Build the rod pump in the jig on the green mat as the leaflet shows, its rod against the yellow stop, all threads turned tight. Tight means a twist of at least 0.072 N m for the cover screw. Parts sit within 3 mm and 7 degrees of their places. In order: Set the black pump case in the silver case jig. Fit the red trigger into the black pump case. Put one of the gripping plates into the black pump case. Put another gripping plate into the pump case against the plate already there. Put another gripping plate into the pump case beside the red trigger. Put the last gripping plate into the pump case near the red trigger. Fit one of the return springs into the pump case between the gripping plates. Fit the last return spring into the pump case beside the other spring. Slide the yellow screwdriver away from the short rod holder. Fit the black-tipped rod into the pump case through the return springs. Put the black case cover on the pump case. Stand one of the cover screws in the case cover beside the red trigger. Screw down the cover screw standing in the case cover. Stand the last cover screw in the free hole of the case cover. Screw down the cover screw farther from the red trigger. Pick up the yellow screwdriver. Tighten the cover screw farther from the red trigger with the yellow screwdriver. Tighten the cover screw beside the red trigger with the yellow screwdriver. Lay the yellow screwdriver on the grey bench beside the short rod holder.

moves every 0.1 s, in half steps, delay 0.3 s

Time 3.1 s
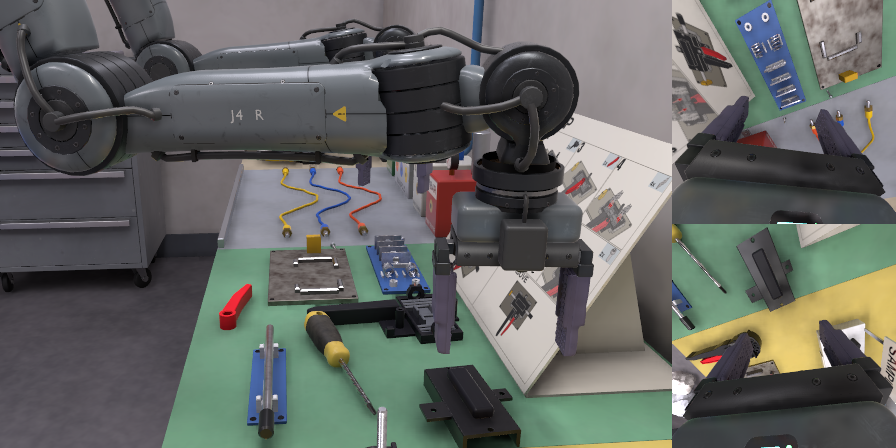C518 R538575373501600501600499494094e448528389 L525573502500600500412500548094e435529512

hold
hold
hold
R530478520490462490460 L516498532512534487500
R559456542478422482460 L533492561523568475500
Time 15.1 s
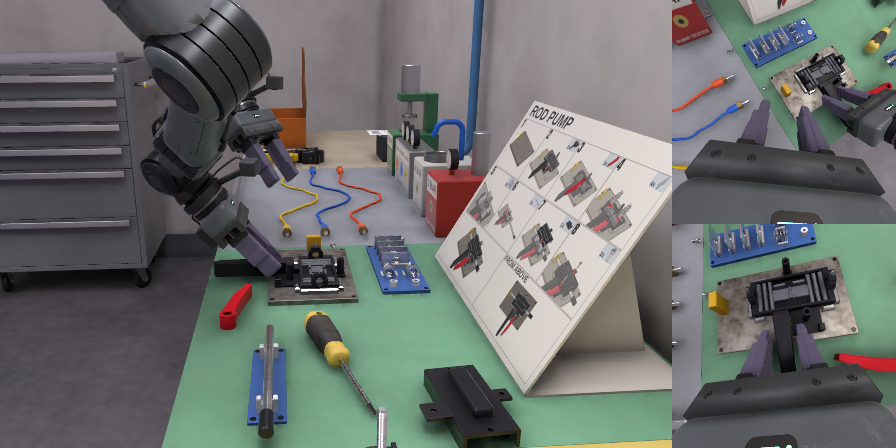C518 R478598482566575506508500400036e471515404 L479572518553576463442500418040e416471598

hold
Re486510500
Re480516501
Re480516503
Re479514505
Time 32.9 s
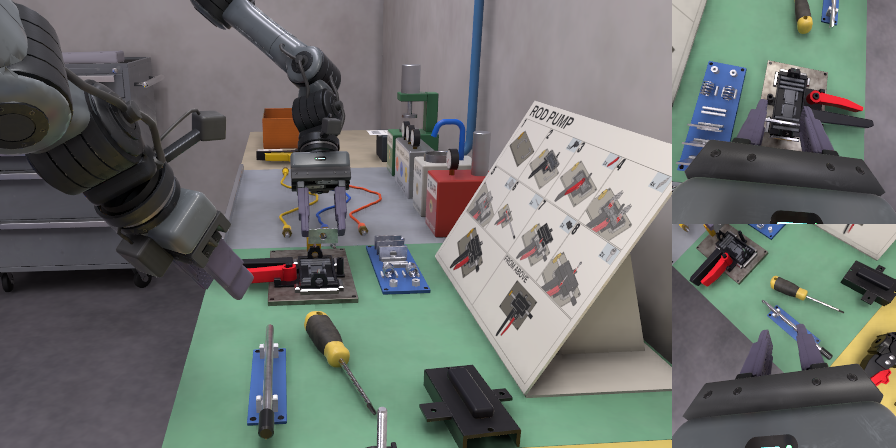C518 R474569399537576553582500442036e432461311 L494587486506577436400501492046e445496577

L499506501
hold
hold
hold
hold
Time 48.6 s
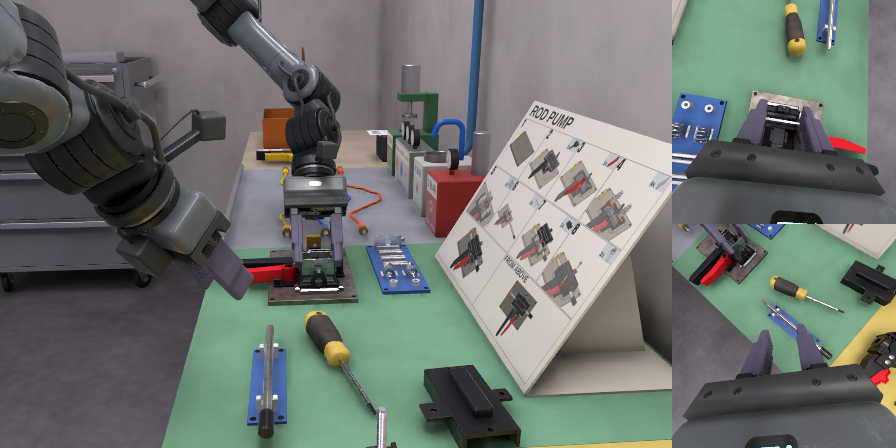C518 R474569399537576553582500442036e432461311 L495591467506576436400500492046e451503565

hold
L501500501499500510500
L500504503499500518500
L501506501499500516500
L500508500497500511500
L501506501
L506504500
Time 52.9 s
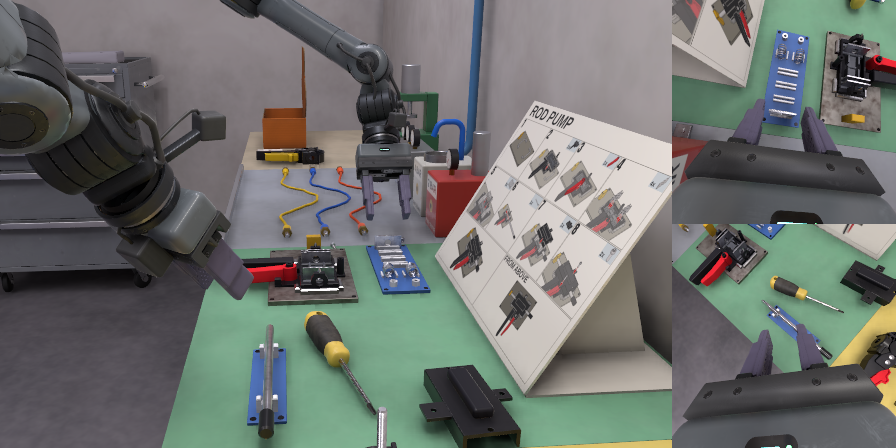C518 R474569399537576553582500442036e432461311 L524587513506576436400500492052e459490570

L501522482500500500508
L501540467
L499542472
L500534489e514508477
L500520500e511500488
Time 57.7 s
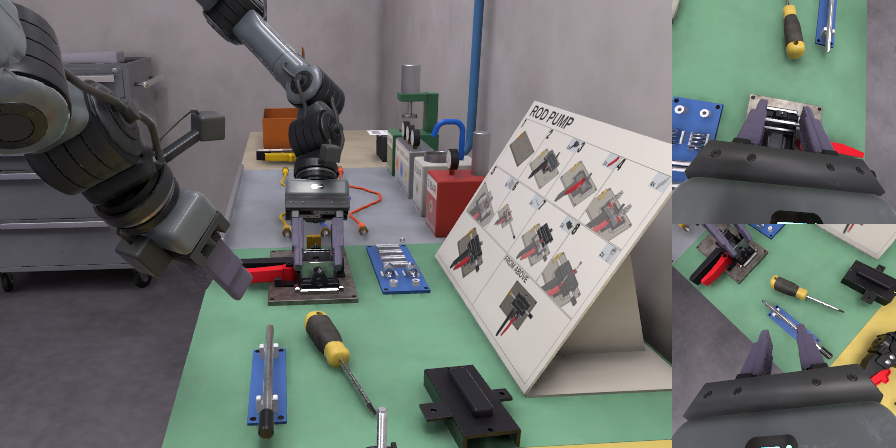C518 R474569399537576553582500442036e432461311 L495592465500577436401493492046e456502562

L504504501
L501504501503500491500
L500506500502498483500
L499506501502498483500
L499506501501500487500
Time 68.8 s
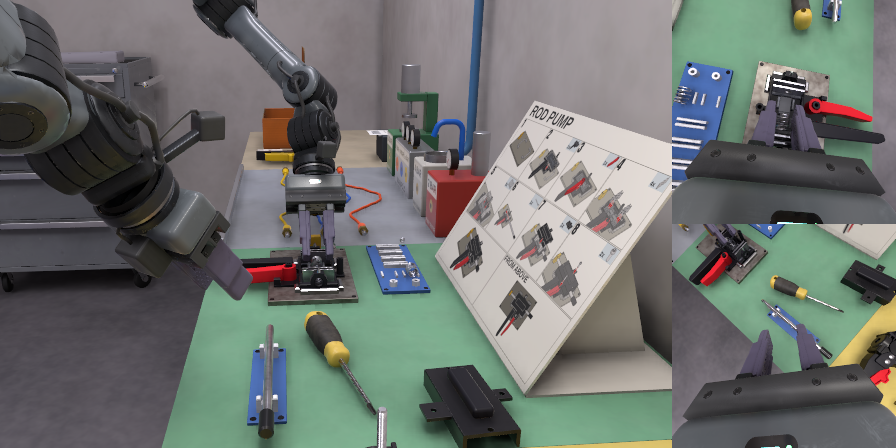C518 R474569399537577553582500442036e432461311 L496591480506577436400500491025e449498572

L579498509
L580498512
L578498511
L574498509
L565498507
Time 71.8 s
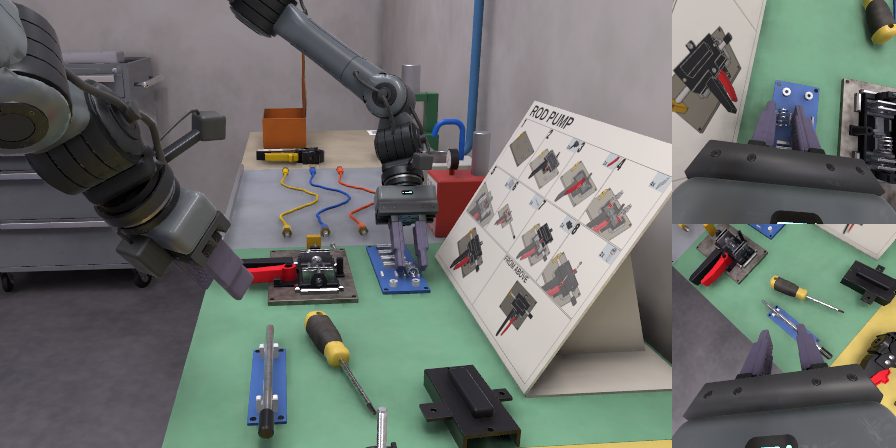C518 R474569399537576553582500442036e432461311 L531598480505577436400500492023e470498545

hold
hold
hold
L493474499
L482450496
L450456494
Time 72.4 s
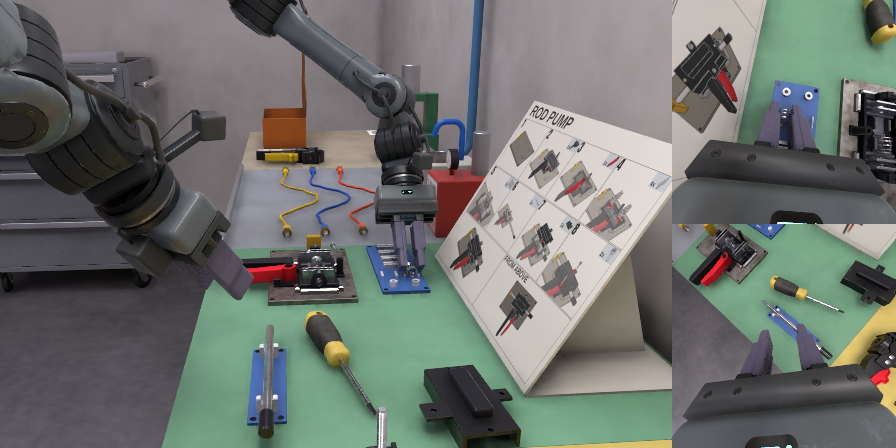C518 R474569399537576553582500442036e432461311 L531598480505577436400500492017e470498545

L419476486
L399486481
L400486480
L403486483
L409492482
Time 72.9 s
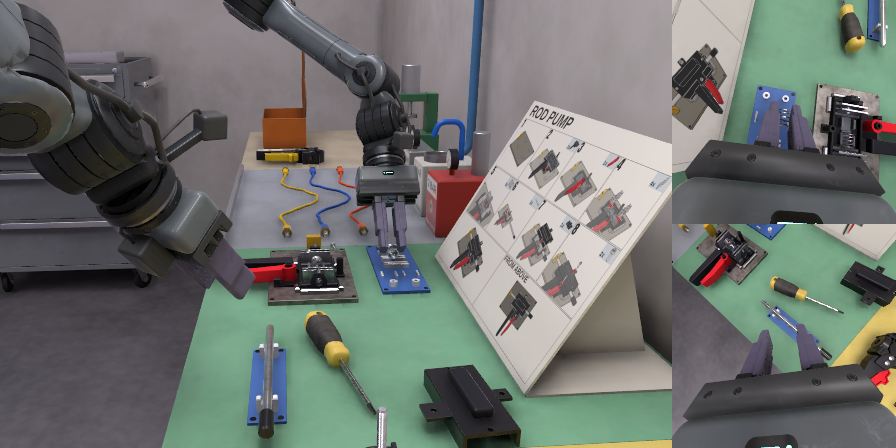C518 R474569399537576553582500442036e432461311 L518589478506577436400500491017e460497562

L437512487
L470530494
L491526497
L496514499
hold
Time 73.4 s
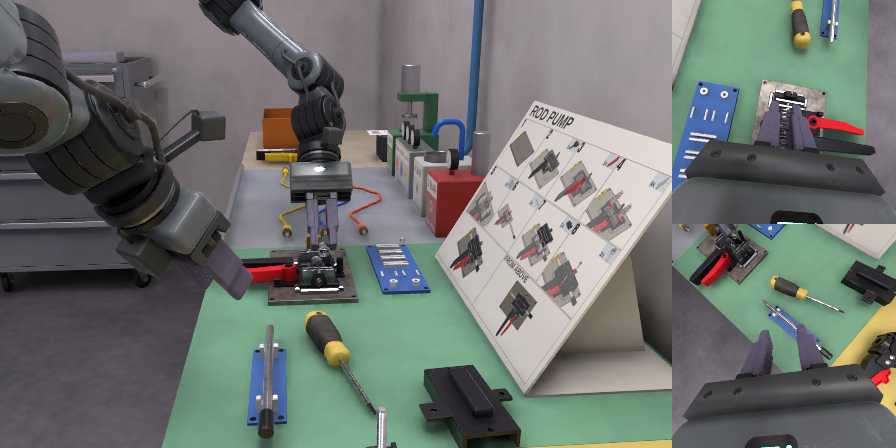C518 R474569399537577553582500442036e432461311 L495589474506577436400500491017e450499570

hold
hold
hold
hold
L500508497
L500514494
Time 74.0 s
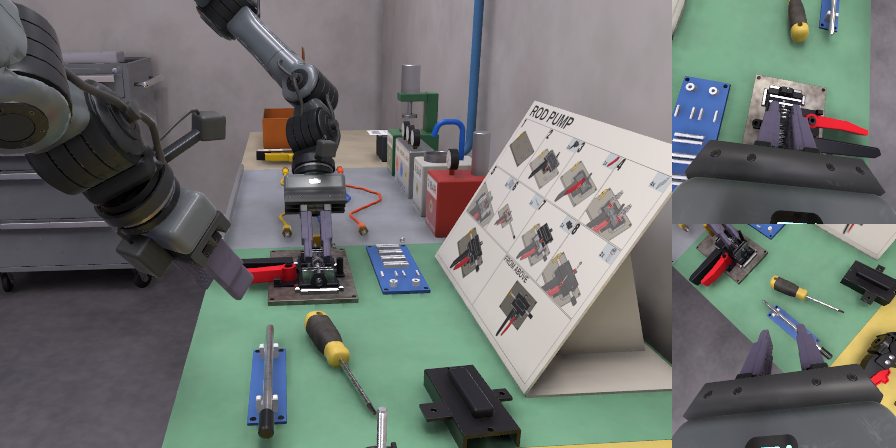C518 R474569399537576553582500442036e432461311 L495592474505577436400500492017e450500569

L498516496
L500512500
L499508504
L500504506
hold
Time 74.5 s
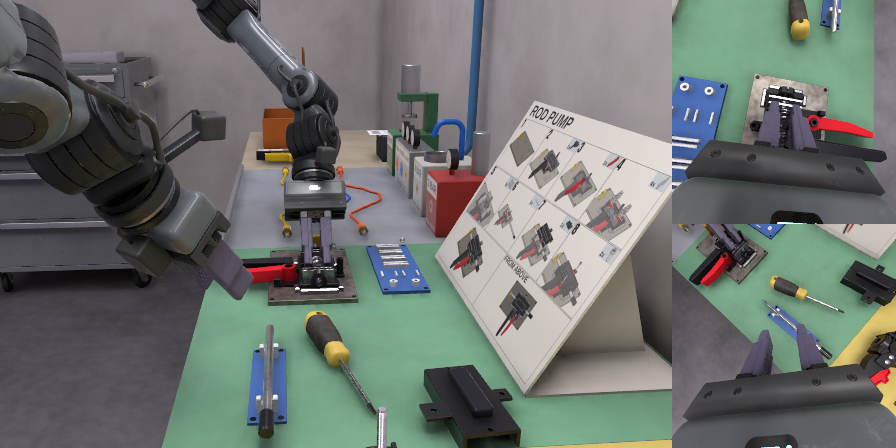C518 R474569399537577553582500442036e432461311 L495594473505577436400500492017e450502567

hold
L500504503
L500504500
L500504497
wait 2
L499504501
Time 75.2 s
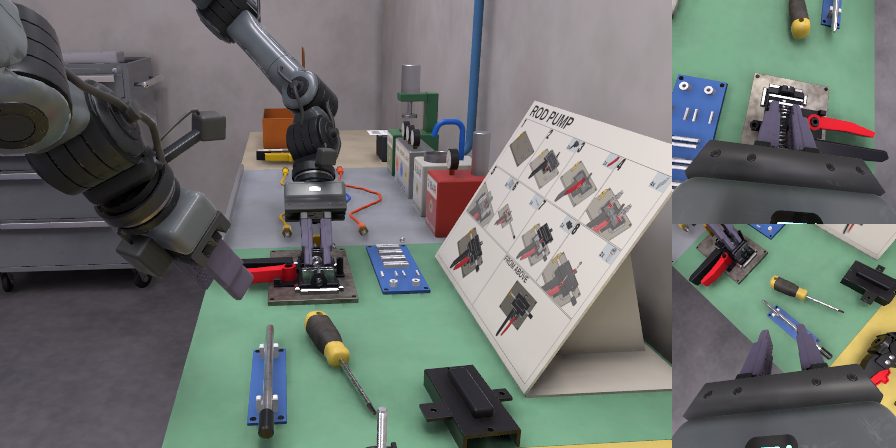C518 R474569399537576553582500442036e432461311 L495595473505577436400500492017e451502567

L499504504
L499504507
L499504510
L499504510
hold
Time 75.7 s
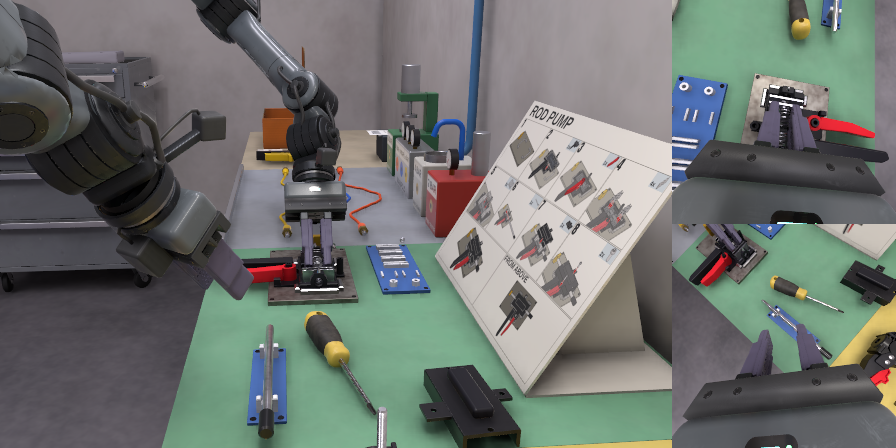C518 R474569399537576553582500442036e432461311 L495594473505576436400500492017e450501568

hold
L499504504
hold
L499504504501500501510
L499504504501500501508
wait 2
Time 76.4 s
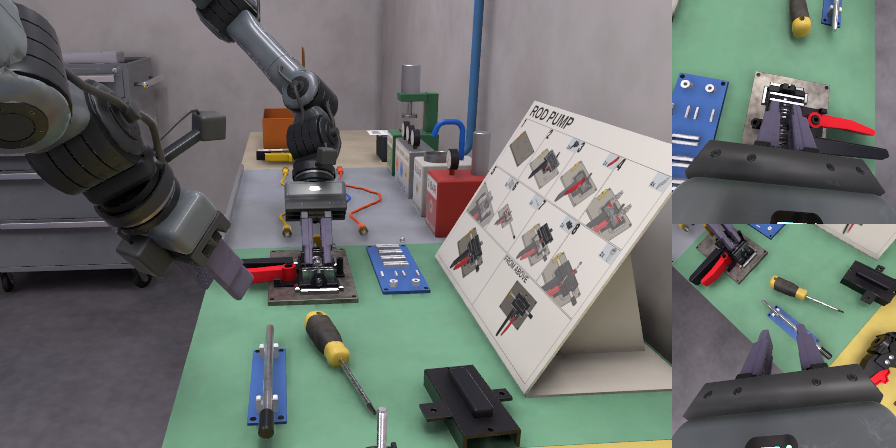C518 R474569399537576553582500442036e432461311 L495594474505576436400500492017e450501568

L501500501501500499500
L501480493500500500500
L501460476496498499500
L504466446489492497500
L504484421483486498500
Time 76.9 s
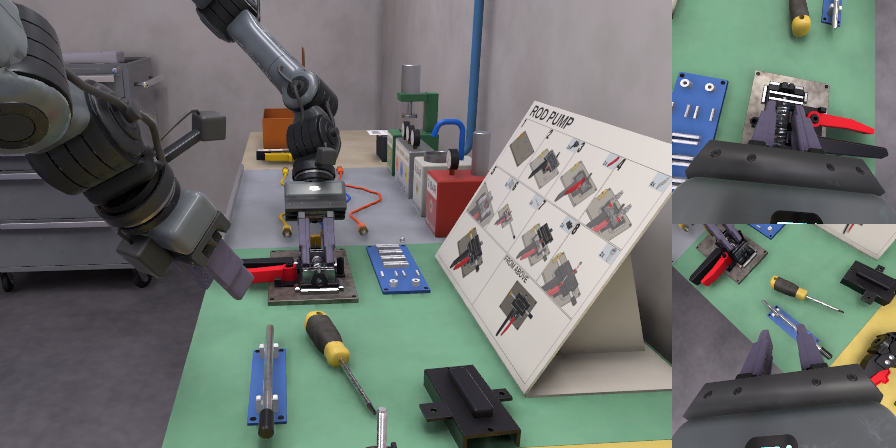C518 R474569399537576553582500442036e432461311 L494593474505576436400500492025e450501568

L505492408479484496500
L506492409477484495500
L505492411479484496500
L506492412480484495500
L506494415479484493500
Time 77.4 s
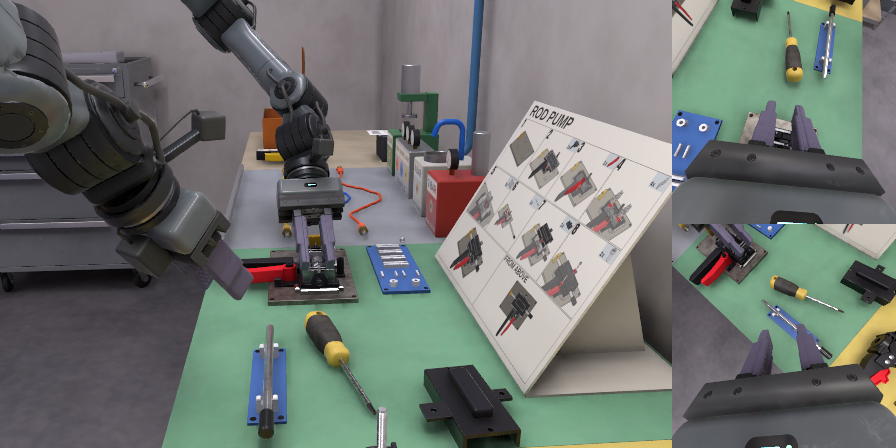C518 R474569399537577553582500442036e432461311 L495588453515565425402500480025e448508562

L505494425481486493500
L503496453489490495500
L502498480
L500500497
L499500499
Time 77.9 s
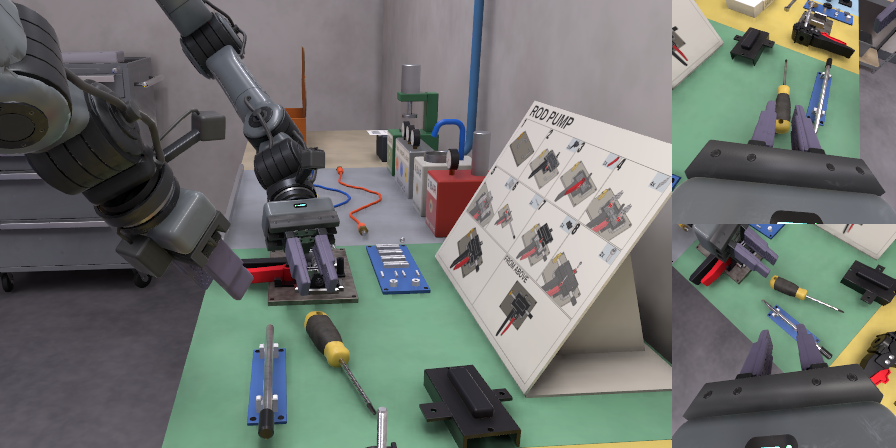C518 R474569398537577553582500442036e432461311 L496586432528551418405500468025e445518550

hold
hold
hold
L501500501500500500527
hold
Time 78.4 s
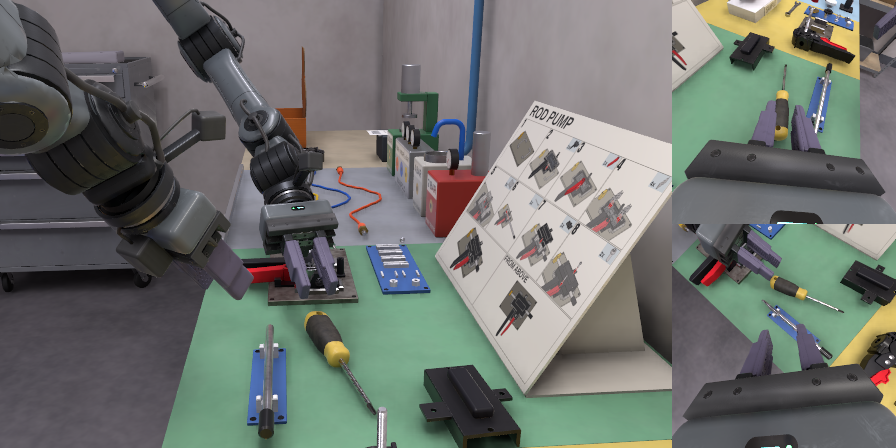C518 R474569399537576553582500442036e432461311 L496586432528550418405500467025e445518549

L500500500
hold
hold
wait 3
L501504496
L507520481
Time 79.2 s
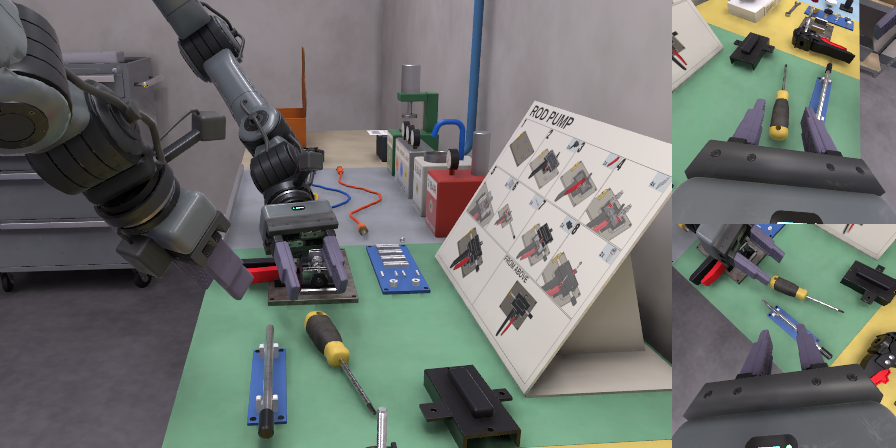C518 R474569399537576553582500442036e432461311 L496586432528550418405500467052e445518549

L512538464
L513546460500498500500
L510544466
L507538481
L503532494
L500518500
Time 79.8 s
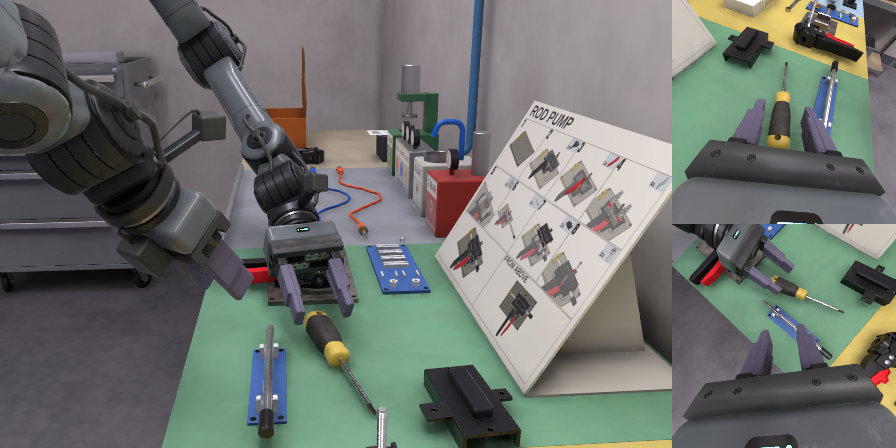C518 R474569399537577553582500442036e432461311 L499594424529550418406500467052e446522538

hold
L500500500
hold
L500500500500500500460
L500500500500500500460
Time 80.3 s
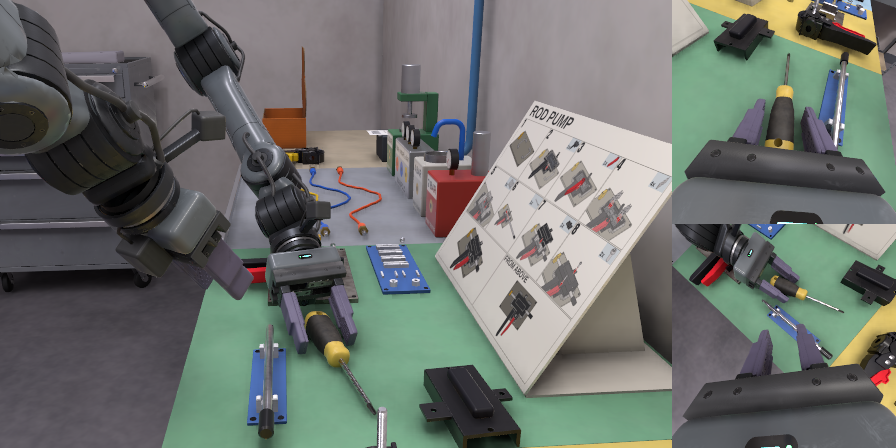C518 R474569399537576553582500442036e432461311 L499600423529550419406500467052e446523534

L500500500500500500460
hold
L500500500500500500460
L500500500500500500490
L500500500500500500490
L500500500500500500490
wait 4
L504486498500502500500
L511476500500508500500
L527480498499516499500
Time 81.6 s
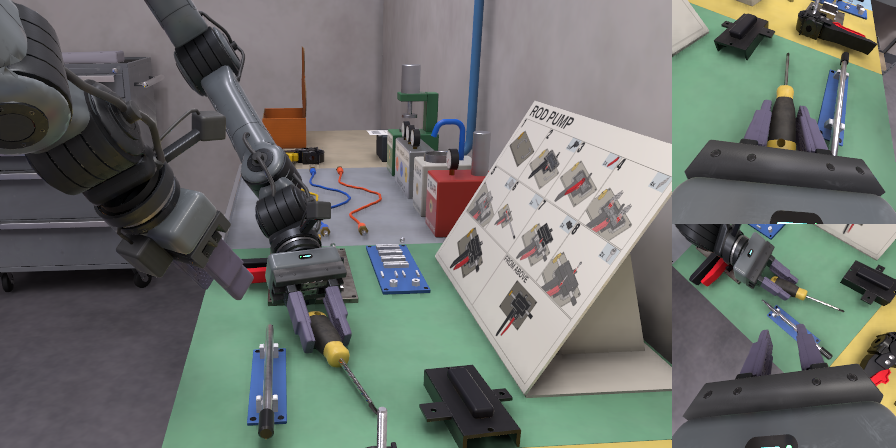C518 R474569399537576553582500442036e432461311 L499600423529550419406500467036e446523534

L540494499499524499500
L542500496500526500500
L540500496501524501500
L530504498500518500500
L520510499500512500500
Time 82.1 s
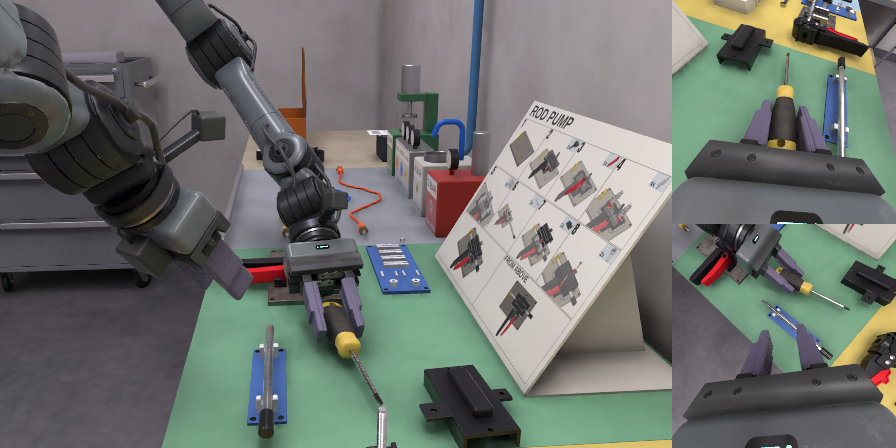C518 R474569399537576553582500442036e432461311 L505596422518550415402501480036e456517530

L508514500500506500500
L503514500
hold
L499504501
hold
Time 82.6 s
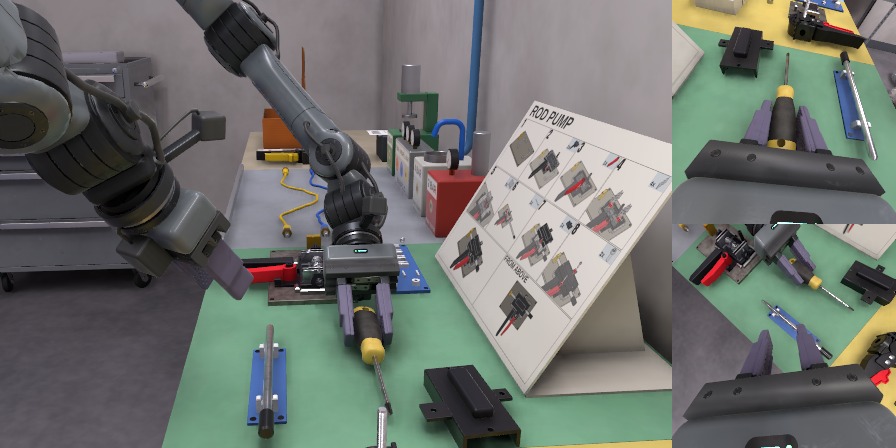C518 R474569399537576553582500442036e432461311 L511599422506550414400500493036e462514521

hold
L500500500500500500516
hold
hold
hold
hold
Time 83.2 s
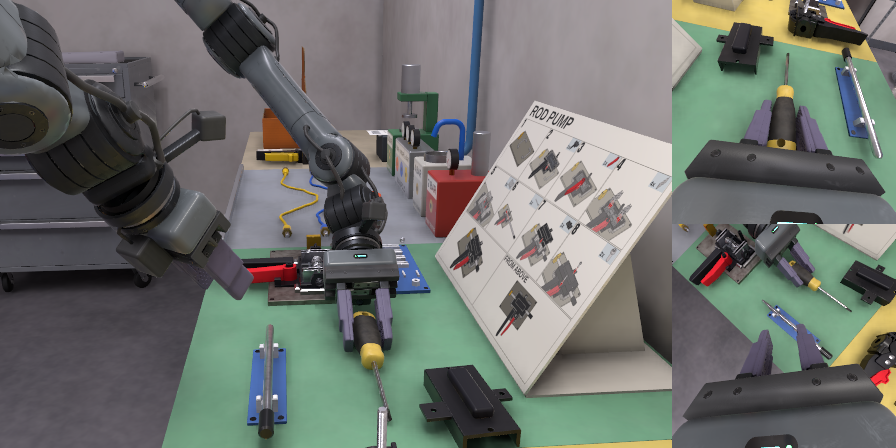C518 R474569399537576553582500442036e432461311 L511600422507550414400501493036e462514520

hold
L500494500
L500470500
L499448507500498500500
L489448531504492501500e482498580
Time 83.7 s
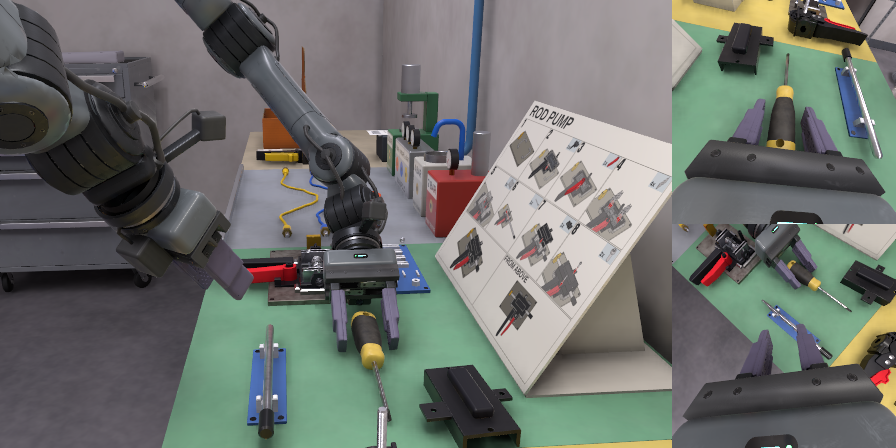C518 R474569399537576553582500442036e432461311 L511599422507550414400501493052e462514521

R501504499500498500500 L480460559507486501500
R509520481500480500500 L471472580507480501500
R522534460500462500500 L468478591509474503500
R528538450500456500500 L467482596509474503500
R527540448499456501500 L466482594509474503500
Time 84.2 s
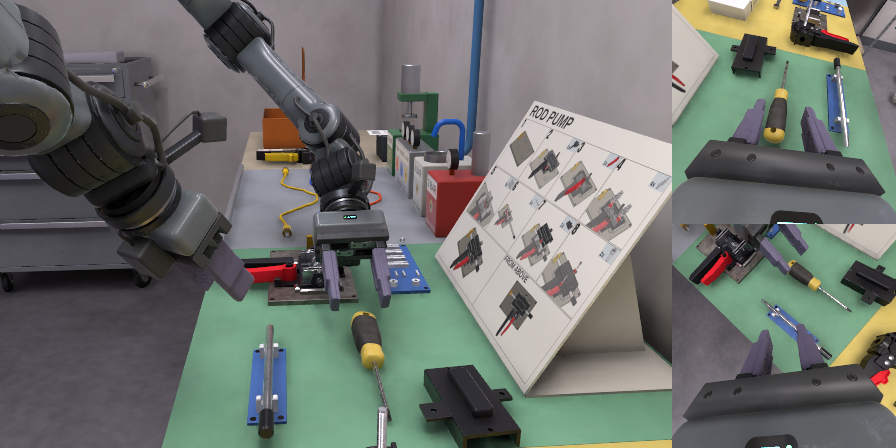C518 R475571397534576555585500448036e433461311 L508587434515554417402501482052e456513544

R527542448500454500500 L464480596509474503500
R527542448500454500500 L466480597507474504500
R527538451500458500500 L466482597509474505500
R523534456499462501500 L466482597509474505500
R513522471499476501500 L466482597509474505500
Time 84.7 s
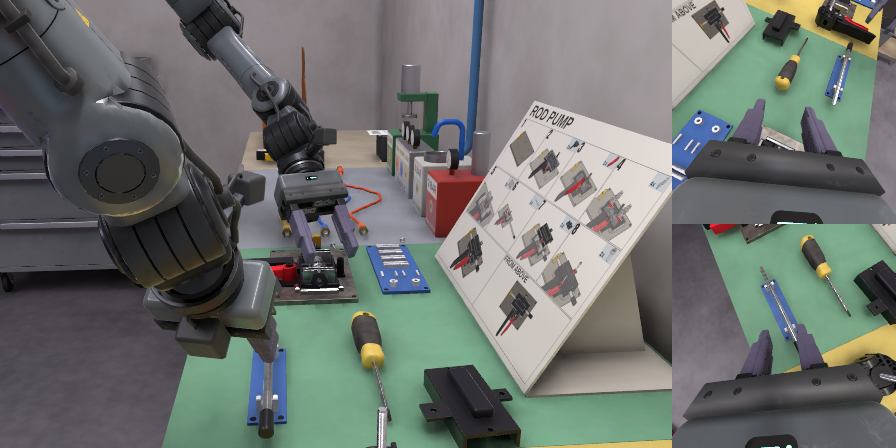C518 R482582383508576564599500488036e441465314 L499582461533562429409500458052e439508569

R505510489500490500500 L464482599509474505500
R500504494499496499500 L463482597507474507500
L463482597507474507500
R501500501 L466482597507474507500
L464482599507474507500
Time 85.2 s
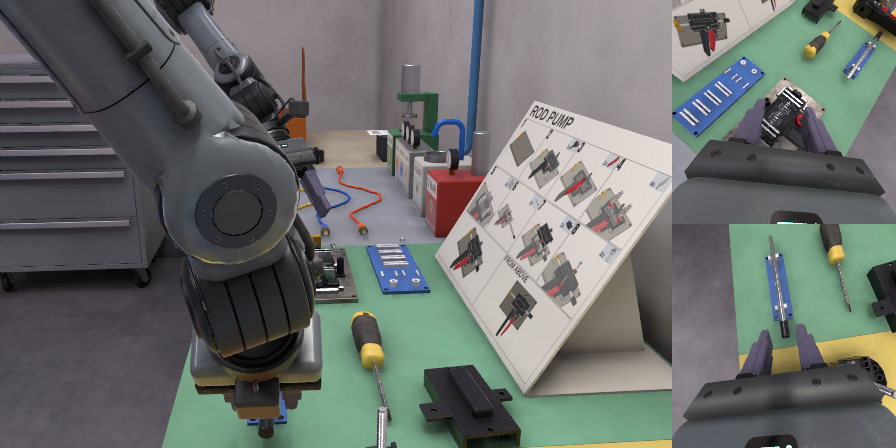C518 R485587376495576564600500508036e449468317 L489577488546570445423500436052e423495587

L463482600506474508500
L466484591504476507500
L480490556504486504500
hold
L501500499
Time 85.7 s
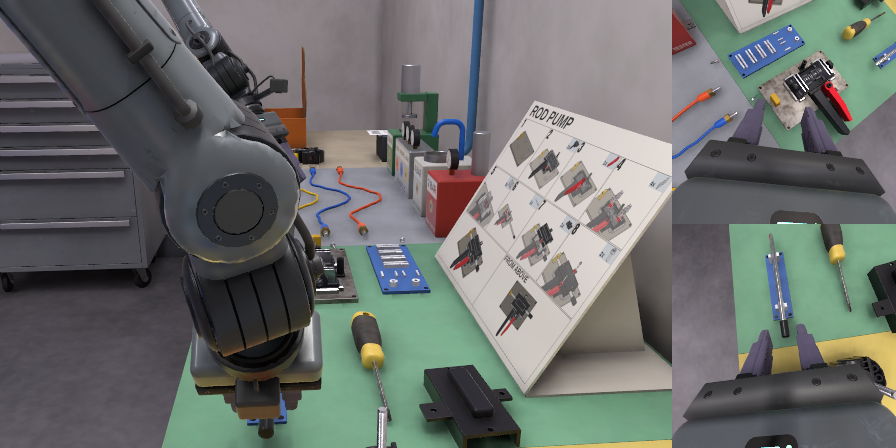C518 R485587376495577564600500508036e449468317 L480571515552576461441500419052e410476597

R501500499
R500504503500500500496
R498520514
R496536524
R495542528
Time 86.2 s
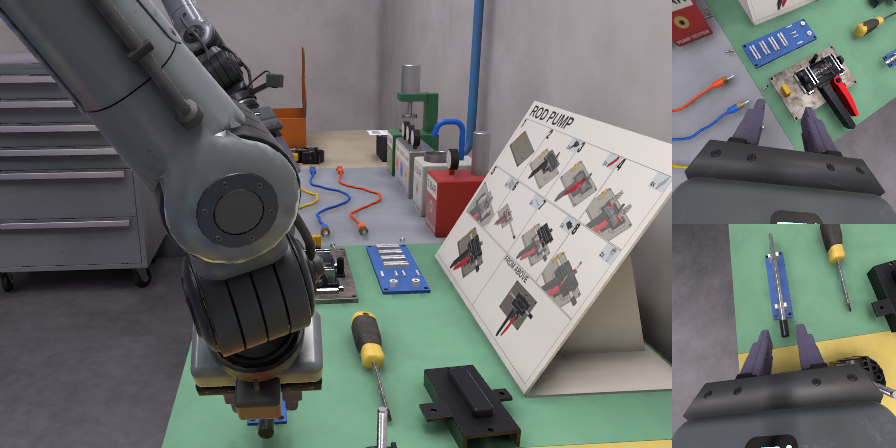C518 R485587376495577564600500508036e449468317 L479571518552577463442500418052e409474598

R496540524500500500500
R499534513
R499526504
R500514500
hold
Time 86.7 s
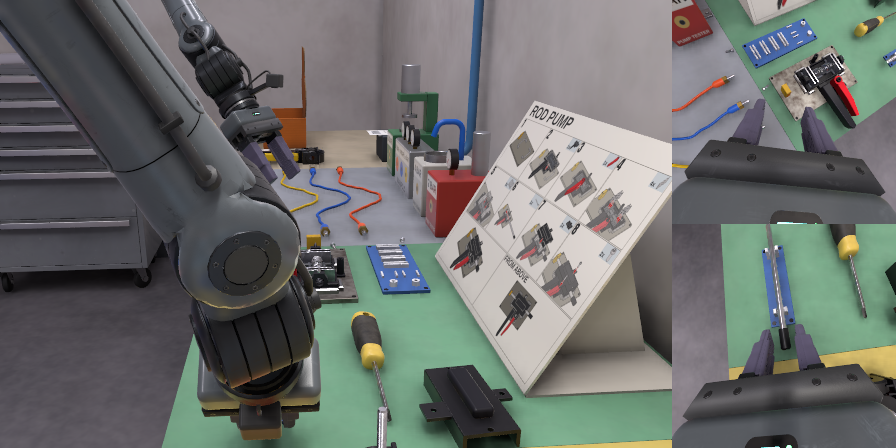C518 R485598382495576564600500508032e454476322 L479571518552577463442500418052e409474598

hold
R501500499
hold
R500500500500500500468
hold
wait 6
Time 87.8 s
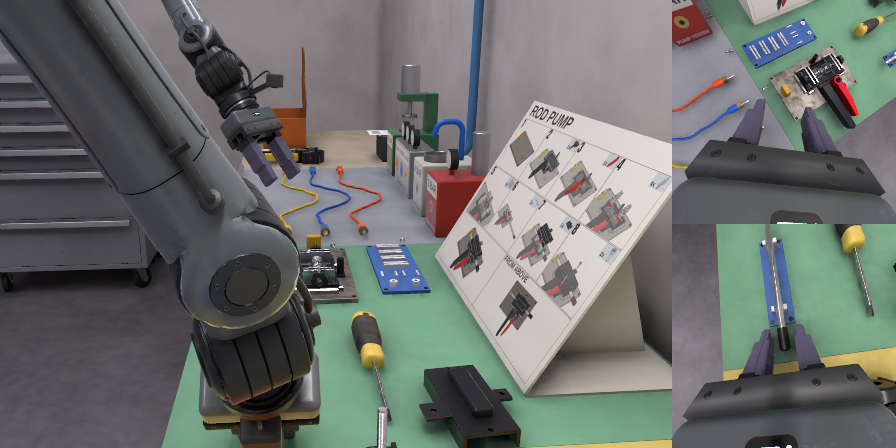C518 R485599382495577564600500508032e454477323 L479571518552577463442500418052e409474598

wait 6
R501500499
hold
hold
R504474507
R510452518
R521456542e514478500
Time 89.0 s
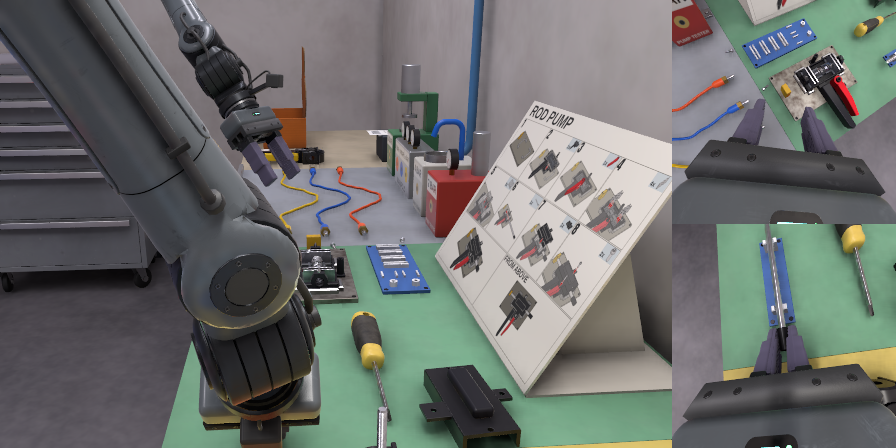C518 R485599382495577564600500508014e455477323 L479571518552577463442500418052e409474598

R531472563e530496515
R539486578
R537498580
R539512575
R536520570
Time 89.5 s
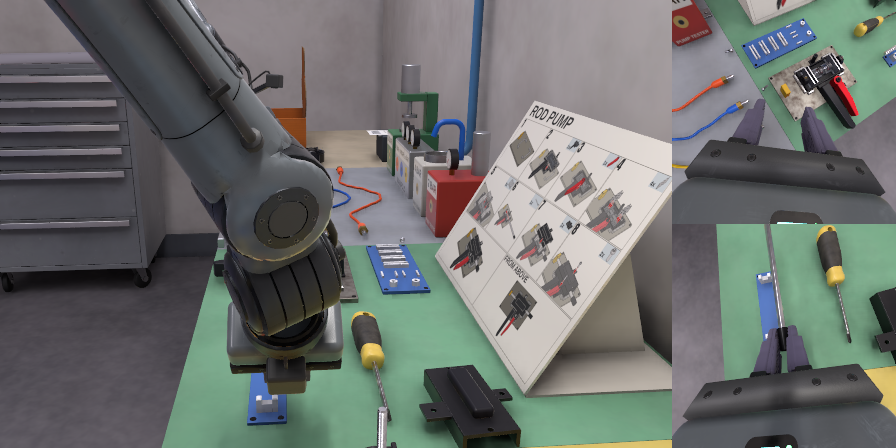C518 R492591395495577564600500508014e459474324 L479571518552577463442500418052e409474598

R526528557
R514530541
R505520521
R503508508
R501504501
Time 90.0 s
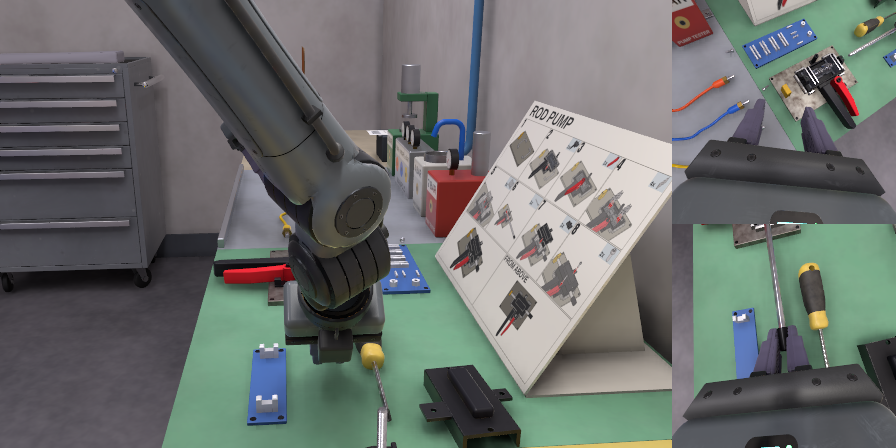C518 R500597412495577564600500508014e469483335 L479571518552577463442500418052e409475598

hold
hold
hold
hold
R500498506
R500498511503500500500
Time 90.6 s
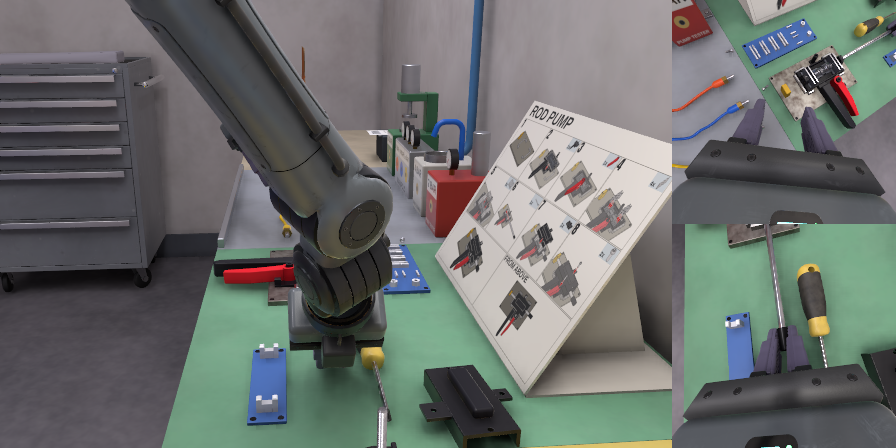C518 R500598413495577564600500508014e469484336 L479571518552577463442500418052e409475598

R500500514
R499500513
R499498516
R499498516
hold
hold
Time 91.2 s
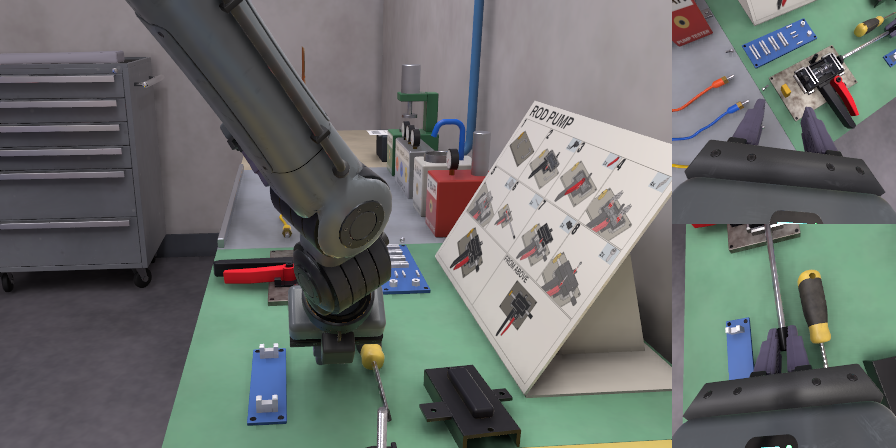C518 R500598416495576564600500508014e470485337 L479571518552577463442500418052e409475598

hold
R500498511
R498498526
R498500534
R498500537
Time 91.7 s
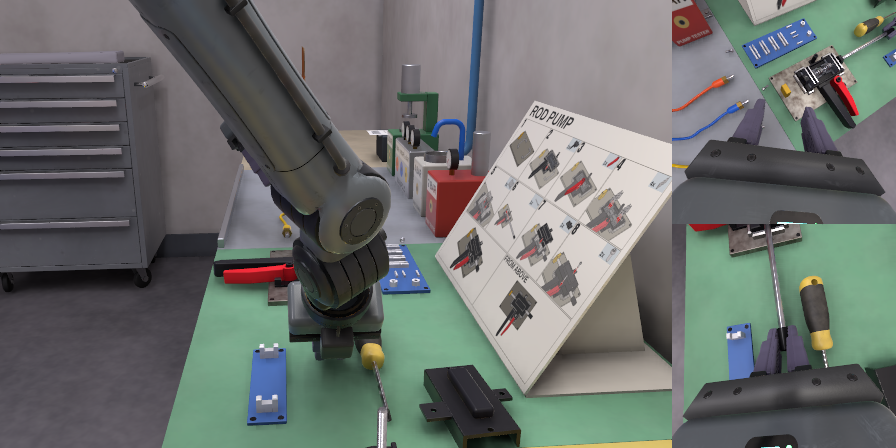C518 R500598418495576564600500508014e471485338 L479571518552577463442500418052e409475598

R497498541
R495498545
R496498548
R496498551
R497498550
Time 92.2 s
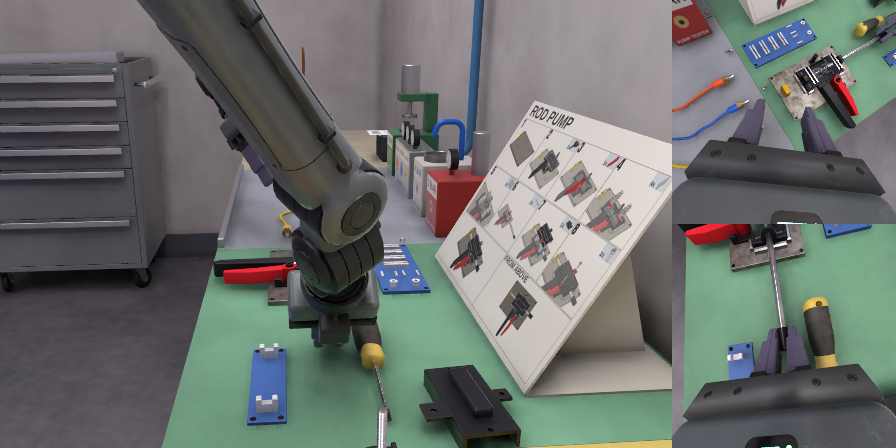C518 R499598428495576564600500508014e473488342 L479571518552577463442500418052e409475598

R497500550
R497500550
R497498550
R497498550
R497498547
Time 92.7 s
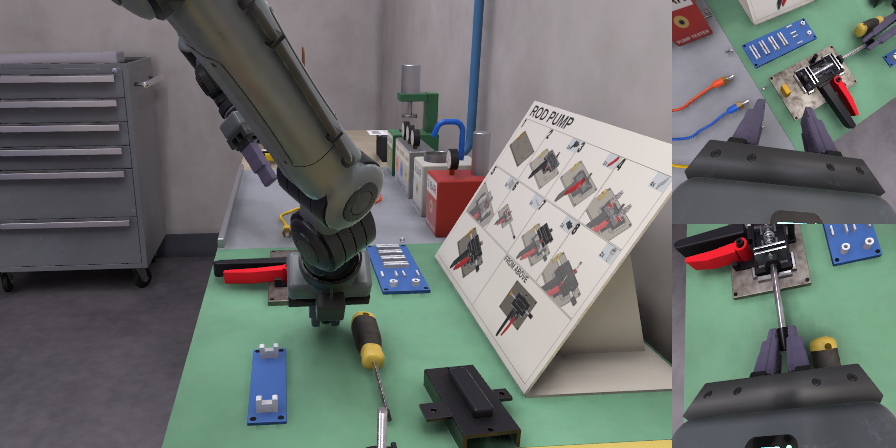C518 R498598442495576564600500508014e476492350 L479571518552577463442500418052e409475598

R498498540
R499498530
R499498521
R500500514
hold
